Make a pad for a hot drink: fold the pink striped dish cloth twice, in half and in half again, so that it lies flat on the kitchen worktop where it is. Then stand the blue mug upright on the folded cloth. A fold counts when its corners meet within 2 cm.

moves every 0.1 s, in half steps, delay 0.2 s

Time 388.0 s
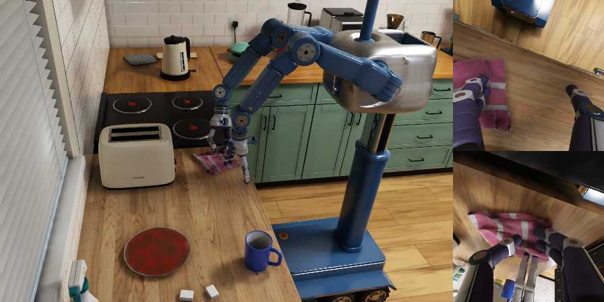C533 R498726606497589454586526545020t500480645i512515646m488518646e556614653 L516728570501600496546496411126t500572645i512427646m488428646e570605580

Ri500511504 L505502487m500503501
L504500489m500503501
Ri500511504 Li500504501
Lm500503501
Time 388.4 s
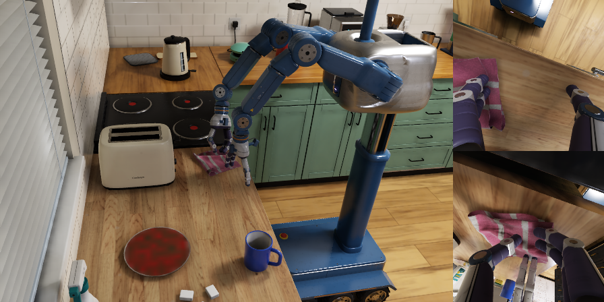C533 R498726606497589454586526545020t500480645i512516646m488518646e556614653 L517728568501600496546496411126t500572645i512428646m488428646e570604578

Ri500512503
hold
Ri500513503 Li500503501
Ri500513504 L500496502
L500490502
Ri500513504 L501480504i500503501m500501500
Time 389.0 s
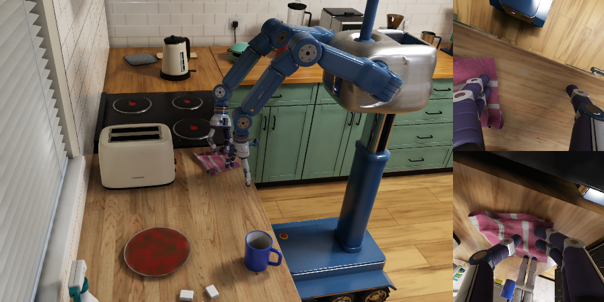C533 R498726606497589454586526545020t500480645i512517646m488518646e556614653 L517728567501600496546496411125t500572645i512429646m488430647e570604577

L500474508i500499500m500499500
Ri500513504 L494476520
Ri500514504 L488484529i500498499
L484496532
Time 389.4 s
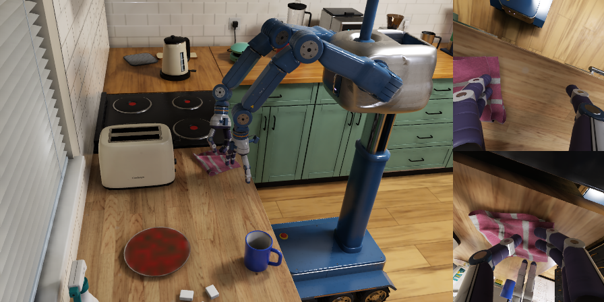C533 R498726606497589454586526545020t500480645i512517646m488518646e556614653 L517724568501600496546495411123t500572645i512431647m488431647e571602578

L488508529
L491518518
L498522509
Ri500515504 L502520502
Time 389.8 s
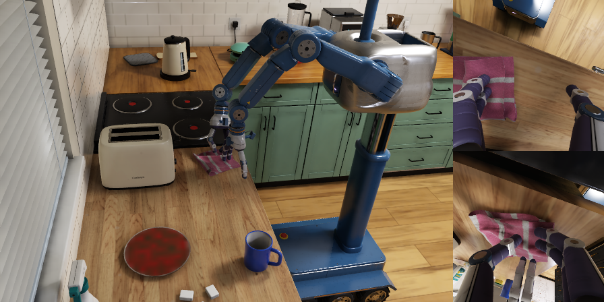C533 R497726606497589454586526545020t500480645i512517646m488518646e556614653 L513723573502600495546495411125t500572645i512430646m488430647e571603583

L502516502
L502510502
L502504502
Ri500515504 L504502499
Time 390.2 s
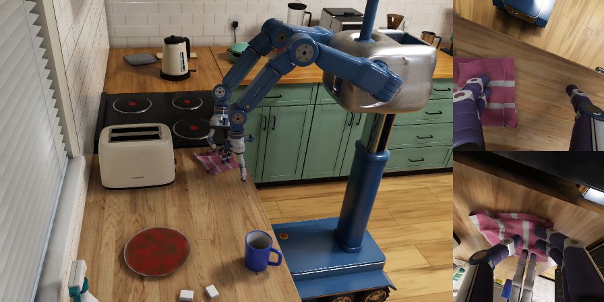C533 R497726606497589454586526545020t500480645i512517646m488518646e556614653 L513728574501600495546495411125t500572645i512430646m488430647e569606583

L505502497
Ri500516504 L507502493
L508502488i500500501m500501500
L507500486
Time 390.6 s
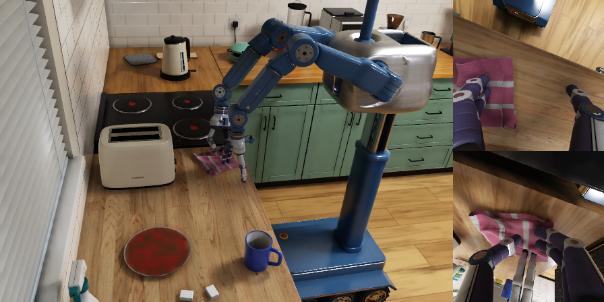C533 R497726606497589454586526545020t500480645i512517646m488518646e556614653 L514728573501600496546496411126t500572645i512429646m488428646e569606582

L507500486i500502501m500503500
hold
Li500504501m500503501
Ri500516504 L502500502
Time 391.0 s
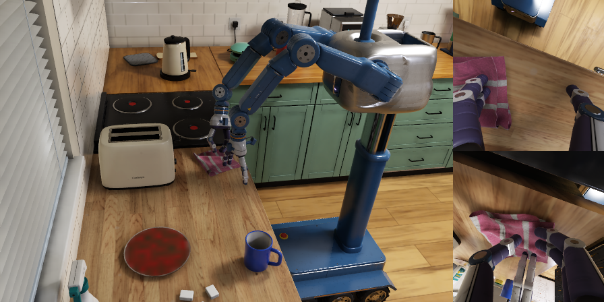C533 R497726606497589454586526545021t500480645i512517646m488518646e556614653 L515728570501600496546496411126t500572645i512427646m488428646e570605580

hold
Ri500517504 Li500504501
hold
R512502498 L502502502m500503501
R512496498 Li500503501
R512490498i500516504
R512484500
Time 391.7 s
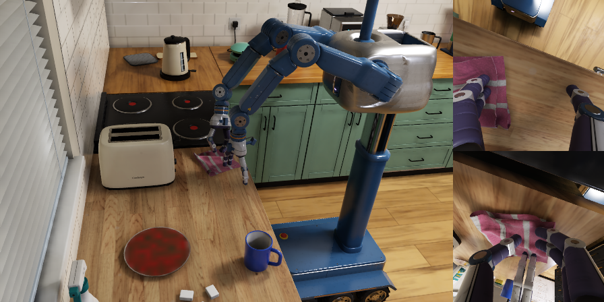C533 R497726606497589454586526545022t500480645i512520647m488518646e556614653 L514728570501600496546496411126t500572645i512429646m488429646e570605579

R510472500i500509502
R508462500i500503500 Li500503502
R507454503i500492498 L506500499m500503502
R507452507i500487497 L507500494
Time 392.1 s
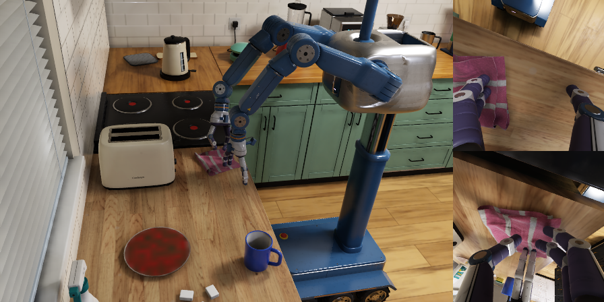C533 R498722607497589454586526545028t500480645i512532650m488518646e557611653 L514728570501600496546496411125t500572645i512430646m488429646e570605579

R506456511i500488497 L508502488
R505462513i500492498 L511502483i500503501
R506472511 L514502477m500504501
R506480509 L517502472
